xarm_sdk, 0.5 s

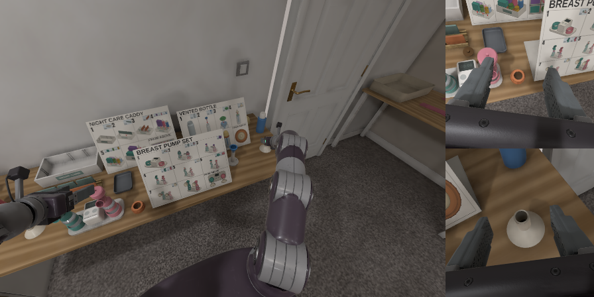R 631 -582 101, 73 -27 -64, -34 -94 0, 73. L 439 266 353, 72 -27 -64, -35 -94 0, 64. Base. Camera 17 -32 817, 65 -26 -71, -38 -93 0
right.set_servo_cartesian([630.6, -581.6, 100.6, 179.6, -50.5, -19.6])
right.set_gripper_position(663)
left.set_servo_cartesian([439.2, 266.5, 353.5, 179.7, -50.4, -20.0])
left.set_gripper_position(576)
base.move(0.0, 0.0, 0.0)

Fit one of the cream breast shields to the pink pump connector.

right.set_servo_cartesian([655.7, -589.9, 59.5, 179.7, -50.7, -20.1])
right.set_gripper_position(504)
left.set_servo_cartesian([439.6, 266.1, 353.4, 179.7, -50.4, -20.0])
base.move(-0.1, -0.2, 0.0)
